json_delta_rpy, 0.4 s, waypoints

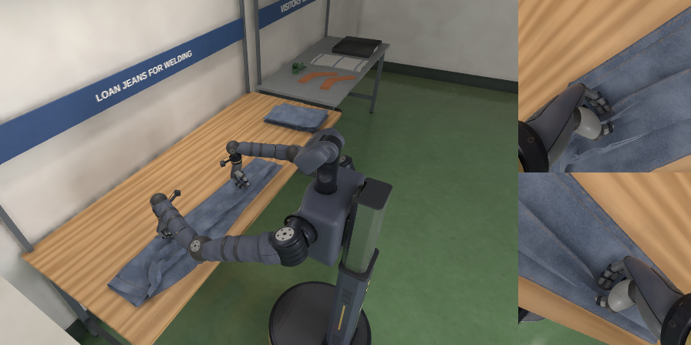R 567 -210 35, -71 0 -71, 71 0 -71, 19, tips 16 28 124, 24 62 125, 6 62 125, -10 40 66, -21 39 59. L 630 232 34, -62 0 -79, -79 -1 62, 21, tips 16 -28 124, 24 -62 126, 6 -64 125, -10 -40 66, -21 -39 60. Base. Camera -240 824 1184, 44 -64 -63, -84 -54 -4

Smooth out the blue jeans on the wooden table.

{"right": {"position": {"x": 3.8, "y": 0.1, "z": -4.0}, "grip": 0.06, "thumb": {"thumb_x": -1.0, "thumb_y": 5.2, "thumb_z": 0.0}, "index": {"index_x": 0.0, "index_y": -9.1, "index_z": 0.1}, "middle": {"middle_x": 0.0, "middle_y": -8.1, "middle_z": 0.0}, "ring": {"ring_x": 0.0, "ring_y": 0.1, "ring_z": -0.4}, "little": {"little_x": 0.5, "little_y": 0.0, "little_z": 0.0}}, "left": {"position": {"x": 4.6, "y": -0.3, "z": -3.2}, "grip": 0.06, "thumb": {"thumb_x": -0.7, "thumb_y": -7.9, "thumb_z": 0.6}, "index": {"index_x": 0.0, "index_y": 8.8, "index_z": -0.2}, "middle": {"middle_x": 0.0, "middle_y": 7.5, "middle_z": 0.6}, "ring": {"ring_x": 0.0, "ring_y": 0.0, "ring_z": 0.3}, "little": {"little_x": -0.5, "little_y": -0.2, "little_z": 0.0}}, "base": {"forward": -0.2, "left": 0.0, "turn_left": 0.0}}
